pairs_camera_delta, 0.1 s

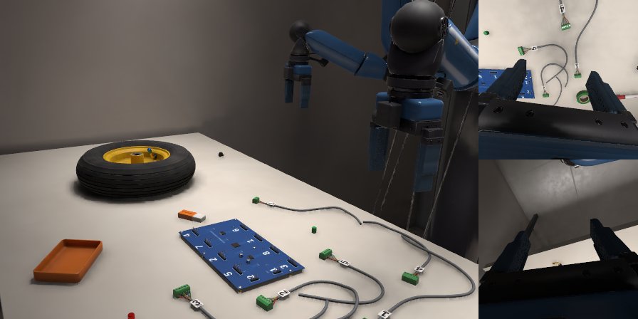R 191 -194 1474, -3 96 29, 38 28 -88, 94. L 255 21 704, -2 96 29, 38 28 -88, 94. Base. Camera 1222, 2 -96 -29

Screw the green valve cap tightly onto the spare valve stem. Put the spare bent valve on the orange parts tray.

R: position x=+0 y=+0 z=+0 | L: position x=+0 y=+0 z=+0 | base forward=+27 left=-10 turn_left=+0.0
